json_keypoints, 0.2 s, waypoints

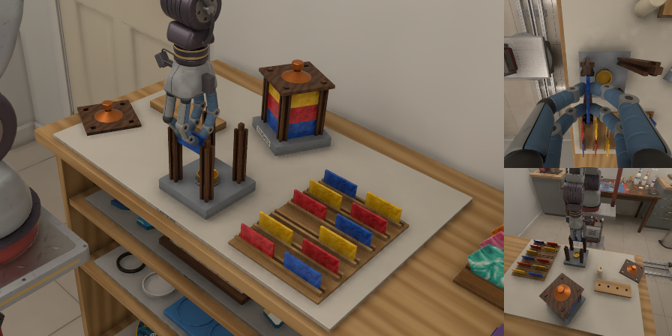R 612 -14 1026, -1 0 -100, 100 1 -1, 0, tips 18 -7 146, 18 8 146, -18 8 146, -18 -8 146. Camera -44 -733 1624, 62 54 -57, 68 -73 5
{"arm": {"points": [612.2, -13.9, 1146.1, 601.5, -13.8, 1026.1, 621.5, -13.6, 1026.0], "thumb": [18.4, -7.4, 146.4], "index": [18.4, 8.4, 146.3], "middle": [-18.4, 7.6, 146.2], "ring": [-18.4, -8.1, 146.2]}}

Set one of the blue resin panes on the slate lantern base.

{"arm": {"points": [612.1, -14.2, 1103.1, 601.5, -13.7, 983.1, 621.5, -13.7, 983.0], "thumb": [18.4, 3.2, 141.6], "index": [18.4, -7.6, 139.0], "middle": [-18.4, -8.7, 138.2], "ring": [-18.4, 6.6, 139.2]}}
